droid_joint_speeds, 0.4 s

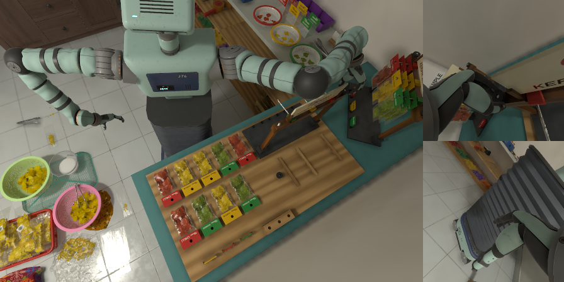R joints -29 95 -35 122 -81 41 40, 64 -379 711, 1 0 -100, -50 87 -1, 81, tips 13 -10 103, 18 89 104, 3 90 105. L joints 119 56 93 107 -49 -95 -61, 167 684 1084, 1 0 -100, -58 -81 0, 25, tips 13 -21 104, 18 -59 106, 3 -58 106. Torso joints 220. Base. Camera 655 73 1749, -40 7 -91, 8 100 4

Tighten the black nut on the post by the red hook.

[0.01, 0.00, 0.00, -0.01, 0.00, 0.01, -0.01, 0.00, 0.000, 0.000, 0.000, 0.000, 0.000, 0.000, 0.000, 0.000, 0.000, 0.33, 0.47, 0.01, -0.60, -0.04, -0.79, -0.73, 0.91, 0.002, -0.025, -0.008, 0.000, 0.013, -0.007, 0.001, 0.002, -0.004, 0.000, 0.000, 0.000, 0.000]
